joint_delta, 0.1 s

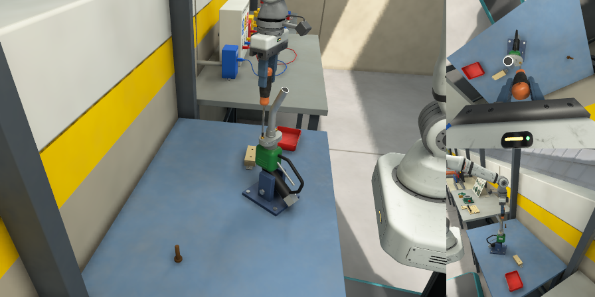R joints 4 6 107 0 67 -164, 495 -32 400, 0 0 -100, 34 94 0, 33. Torso joints 511. Base. Camera 383 816 744, 22 -81 -55, -97 -26 0

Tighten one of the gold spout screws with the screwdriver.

R500504505500491523490 B500500500
